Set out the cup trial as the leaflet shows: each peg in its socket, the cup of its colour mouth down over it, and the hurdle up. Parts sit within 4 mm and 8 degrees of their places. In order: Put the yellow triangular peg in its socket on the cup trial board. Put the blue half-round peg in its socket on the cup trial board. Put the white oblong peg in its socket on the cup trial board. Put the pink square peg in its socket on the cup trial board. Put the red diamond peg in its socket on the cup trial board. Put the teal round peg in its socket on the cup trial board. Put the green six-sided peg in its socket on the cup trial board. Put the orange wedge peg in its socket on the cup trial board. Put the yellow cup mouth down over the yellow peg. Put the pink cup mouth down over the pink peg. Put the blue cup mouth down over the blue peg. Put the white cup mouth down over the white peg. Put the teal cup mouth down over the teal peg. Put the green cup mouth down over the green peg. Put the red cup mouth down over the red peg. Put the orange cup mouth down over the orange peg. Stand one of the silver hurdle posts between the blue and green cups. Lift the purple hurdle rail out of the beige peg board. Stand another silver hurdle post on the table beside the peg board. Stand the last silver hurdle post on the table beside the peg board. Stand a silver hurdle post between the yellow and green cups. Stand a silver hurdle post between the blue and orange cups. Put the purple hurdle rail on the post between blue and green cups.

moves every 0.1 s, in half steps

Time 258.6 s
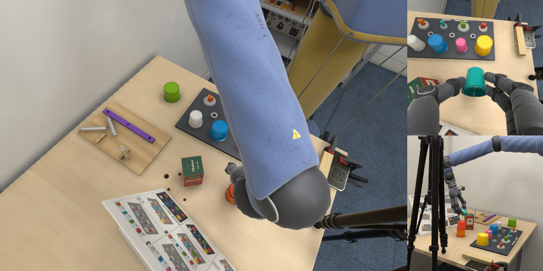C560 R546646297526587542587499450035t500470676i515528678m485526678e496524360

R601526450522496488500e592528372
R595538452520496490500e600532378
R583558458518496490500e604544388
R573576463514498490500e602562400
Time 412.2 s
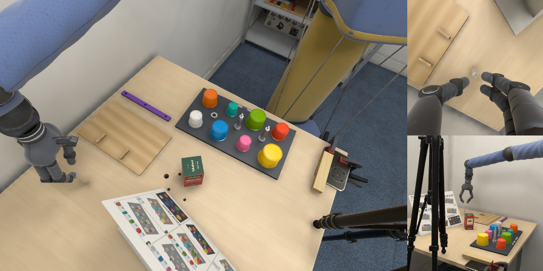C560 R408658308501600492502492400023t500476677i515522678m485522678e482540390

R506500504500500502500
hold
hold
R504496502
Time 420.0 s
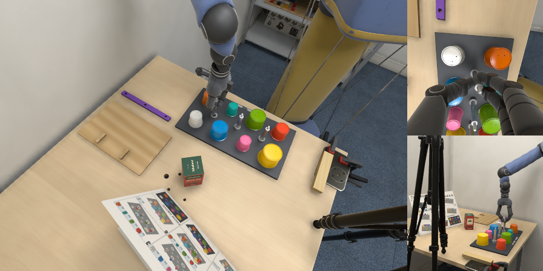C560 R521665381503600507548492587001t500488676i515511678m485510678e476527458

R506502494502500494500
R504504498
R502506502
R502508502500500500500
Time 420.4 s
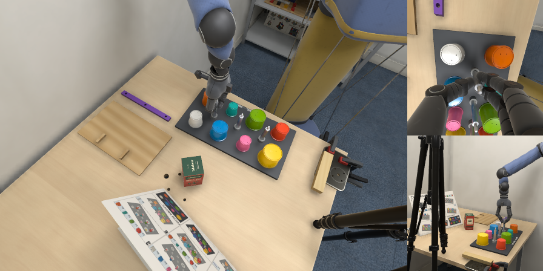C560 R521667380505600508548490587001t500488676i515511678m485510678e476527456

R502508502
R502508502
R502508502
R502508502
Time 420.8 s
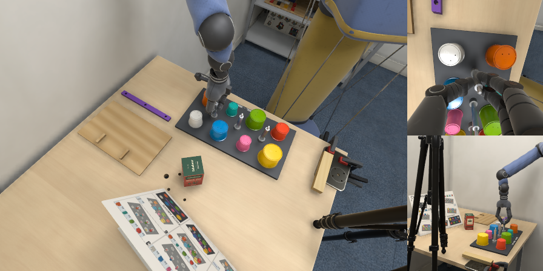C560 R521670380505600508548490587001t500488676i515511678m485510678e476528454

R502508502
R502508502
R502508502
R502496502
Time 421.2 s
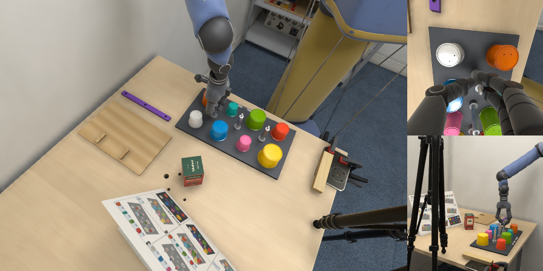C560 R521672380505600508548490587000t500488676i515511678m485510678e475528453

hold
hold
hold
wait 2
R502496500
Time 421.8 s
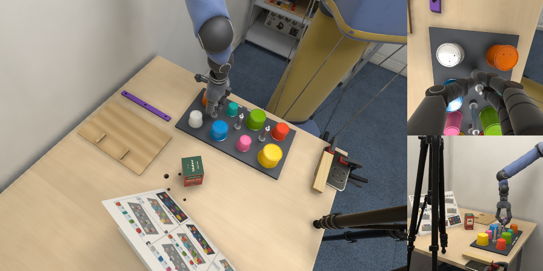C560 R521671380505600508548490587000t500488676i515511678m485510678e475528453

R502494500t500505498i500496498m500496498
Rt500497500i500503500m500503500
R502496502t500491501i500508500m500509500
Rt500490501i500509500m500510500
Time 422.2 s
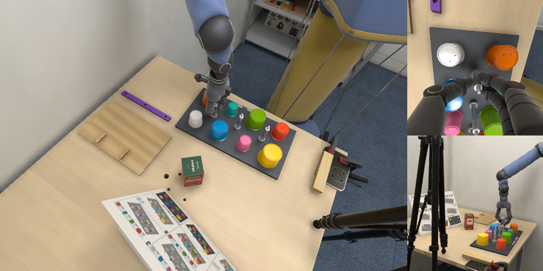C560 R521671380505600508548490587010t500483676i515516678m485515678e475528454

Rt500492501i500508501m500510500
Ri500504500m500505500
Rt500499500i500501500m500502500
hold
Rm500499500
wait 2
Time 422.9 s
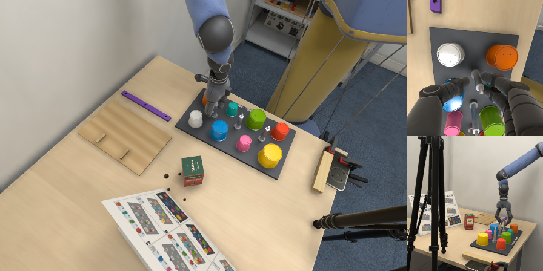C560 R521671380505600508548490587021t500478677i515521678m485521678e475528454

R502484502
R502464502t500496500i500504500m500504500
R498434500t500492500i500508500m500508500
R488416496m500508500
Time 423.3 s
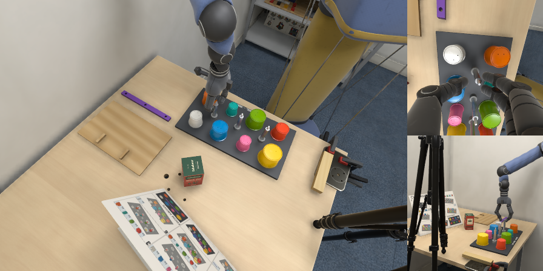C560 R521661379505600508548491587031t500472677i515526678m485525678e476526458

R450442483500500500500
R407482472498502502500e504502516
R391512468498502502500e500506508
R387526472496502502500e500504498
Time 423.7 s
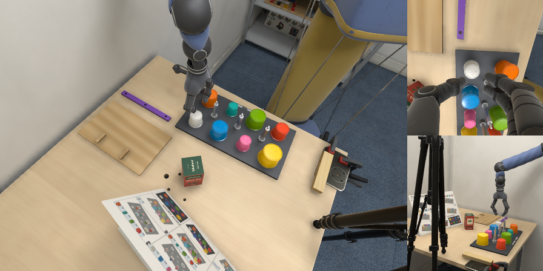C560 R501658373505600506549492587037t500470677i515529678m485529678e477525463

R388530486496502504500
R386530502496502504500
R388530520494502504500e504500516
R393532536494502506500
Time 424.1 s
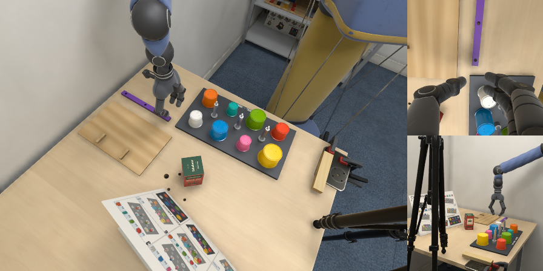C560 R475666375504600504550495586037t500470677i515529678m485529678e477525464

R397532554496502506500
R403530564496502504500
R411532566494502504500e507494528
R423536564e504502520
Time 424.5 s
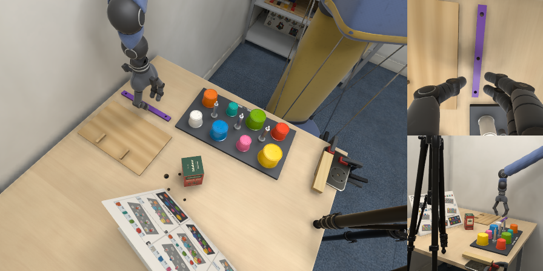C560 R454674388502600501552498586037t500470677i515529678m485529678e479523470

R447538547496502504500
R469536529
R486526512
R498516504
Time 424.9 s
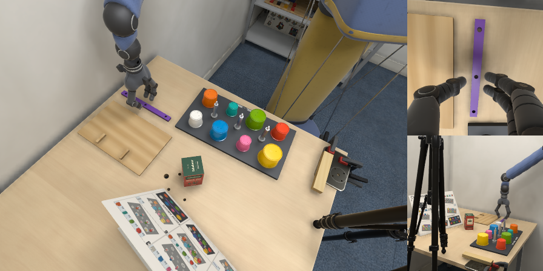C560 R448682393501600500552499585037t500470677i515529678m485529678e479523469

hold
R502498502500500502500
hold
hold
hold
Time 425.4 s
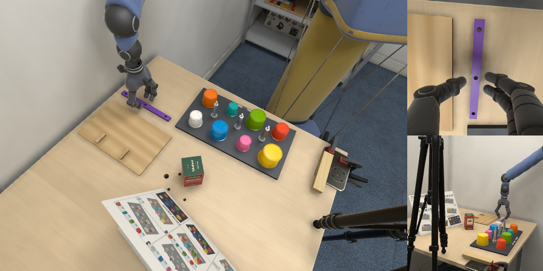C560 R448682393500600500552500585037t500470677i515529678m485529678e478523469

R502500502
R502504502
R502506504
R502506504
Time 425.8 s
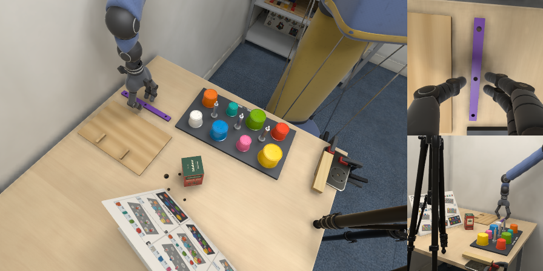C560 R448684393500600500552499585037t500470677i515529678m485529678e478524468

R502508504t500502500i500499500m500499500
R502508502t500506498i500496499m500496499
R502508500t500502499i500499500m500499500
R502508500t500505498i500496499m500496499
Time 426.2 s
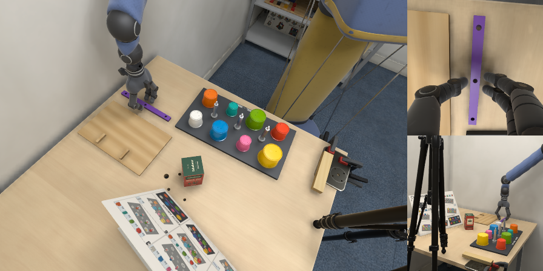C560 R448687393500600500552499585031t500473676i515527678m485527678e478524467

R502506500t500498501i500500501m500500501
R502506500
R502508502
R502496502t500500501i500498500m500498500
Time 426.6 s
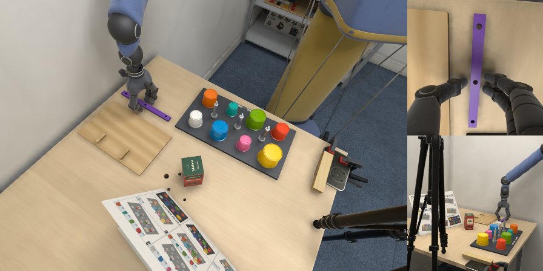C560 R448688393500600500552500585031t500473676i515526678m485527678e478524465

Rt500504501i500495500m500495500
hold
Rt500505500i500495500m500495500
Rt500506500i500495500m500495500
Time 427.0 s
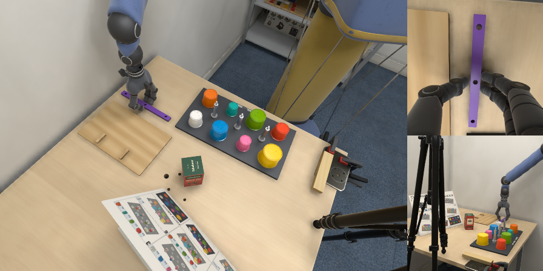C560 R447688393500600500552500585022t500477677i515521678m485521678e478524466

Rt500506500i500495500m500495500
Rt500506500i500495500m500495500
Rt500504498i500498499m500498499
Rt500508496i500495497m500495497
Rt500512494i500491496m500491496
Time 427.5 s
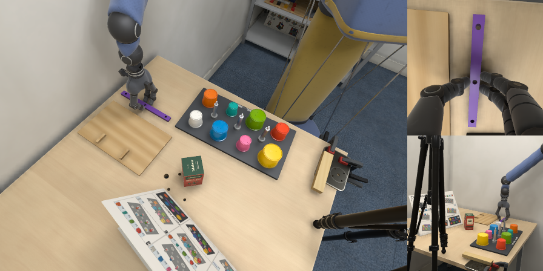C560 R448688393500600500552500585018t500479677i515519678m485519678e478524466

Rt500512495
hold
hold
R502484500
R506468496
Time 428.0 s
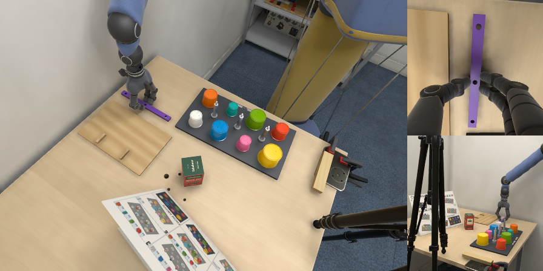C560 R448687393500600500552500585017t500480676i515519678m485519678e478524466

R532448477
R559436457
R581442438502498500500e498508492
R597454426
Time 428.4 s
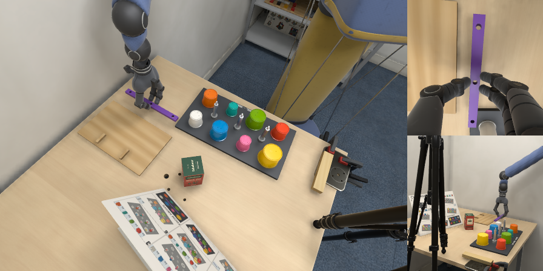C560 R459675385500600500552500586017t500480676i515519678m485519678e479523469

R603462424502498498500
R605466430
R611466436500498498500
R615464444
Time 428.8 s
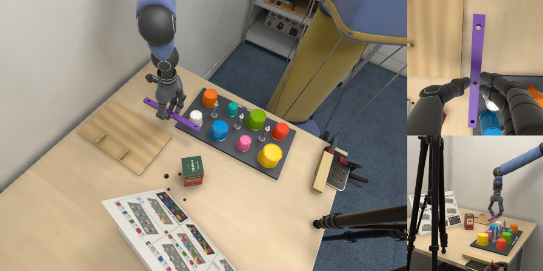C560 R482668369500600501551499586017t500480676i515519678m485519678e477525461

R617464456500498498500
R621464464502498498500
R624464474502498498500
R628464481502498498500
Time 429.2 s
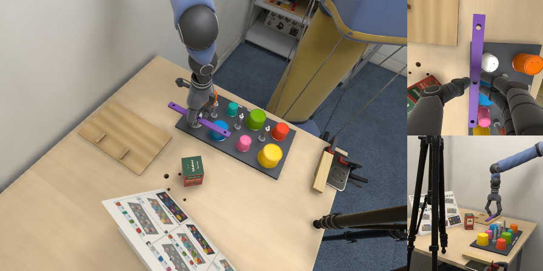C560 R508660360500600501550499587017t500480676i515519678m485519678e475527451

R626466492
R626468500502498498500
R622474504
R618480506502498498500
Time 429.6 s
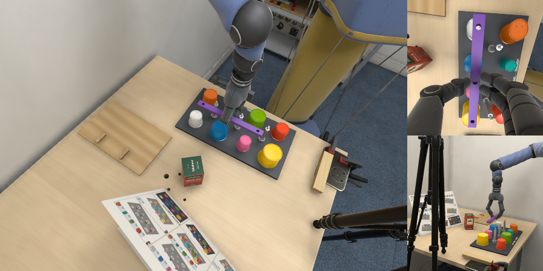C560 R536654359501600501549499587017t500480676i515519678m485519678e474531437

R592496504e501516438
R566510503500498498500e501510450
R534512503e501506474
R512508504e500502494
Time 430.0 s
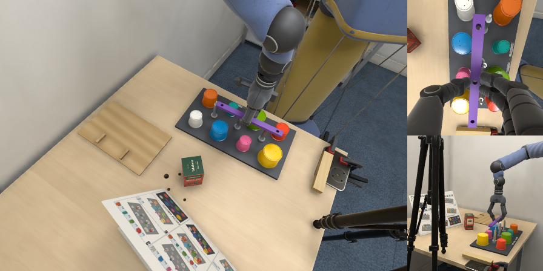C560 R551655360501600501547498588017t500480676i515519678m485519678e475535425

R502504502
R502502502
hold
hold
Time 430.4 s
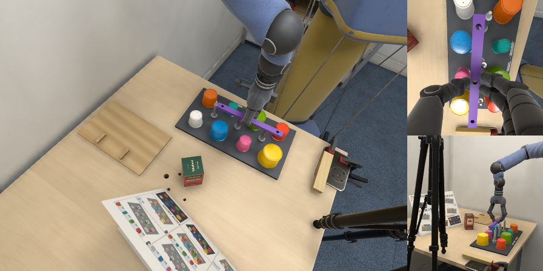C560 R551656360502600501547498588017t500480676i515519678m485519678e475534425

hold
R502498502
hold
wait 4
R496496510
